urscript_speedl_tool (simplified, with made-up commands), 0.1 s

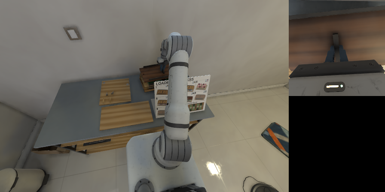R 167 596 754, 0 100 0, 96 0 27, 14. Base. Head -10 53. Camera 755, 0 80 60, 100 0 0

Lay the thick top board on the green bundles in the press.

speedl(in_tool([-0.003, -0.001, 0.027, 0.00, 0.00, 0.00]), a=5)
rq_move(255)
set_base([0.000, 0.000, 0.00])
set_head([0.00, 0.00])
